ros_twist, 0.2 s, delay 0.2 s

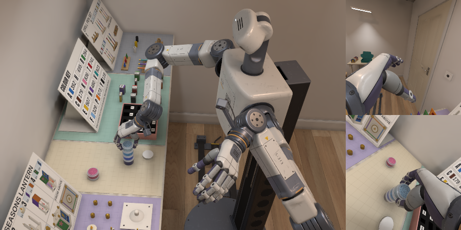R 493 -125 909, 0 0 -100, 99 -14 0, 42, tips 14 17 124, 24 74 125, 6 75 125, -10 43 56, -22 42 51. L 373 467 1403, 81 18 -56, -10 -90 -43, 96, tips 15 12 123, 21 -106 124, 4 -106 125, -13 -107 122, -28 -104 102. Base. Camera 574 1041 2192, -17 -71 -69, -98 20 3

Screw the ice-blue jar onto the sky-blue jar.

right_twist: {linear: {x: 0.000, y: -0.003, z: 0.015}, angular: {x: 0.00, y: 0.00, z: 0.00}}
right_gripper: {position: 0.028}
right_thumb: {thumb_x: -0.011, thumb_y: -0.141, thumb_z: 0.045}
right_index: {index_x: 0.010, index_y: 0.073, index_z: 0.017}
right_middle: {middle_x: -0.001, middle_y: 0.074, middle_z: 0.027}
right_ring: {ring_x: 0.000, ring_y: 0.000, ring_z: 0.000}
right_little: {little_x: 0.000, little_y: 0.000, little_z: 0.000}
left_twist: {linear: {x: 0.000, y: 0.000, z: 0.000}, angular: {x: 0.00, y: 0.00, z: 0.00}}
left_gripper: {position: 0.096}
left_thumb: {thumb_x: 0.000, thumb_y: 0.000, thumb_z: 0.000}
left_index: {index_x: 0.000, index_y: 0.000, index_z: 0.000}
left_middle: {middle_x: 0.000, middle_y: 0.000, middle_z: 0.000}
left_ring: {ring_x: 0.000, ring_y: 0.000, ring_z: 0.000}
left_little: {little_x: 0.000, little_y: 0.000, little_z: 0.000}
cmd_vel: {linear: {x: 0.000, y: 0.000}, angular: {z: 0.00}}
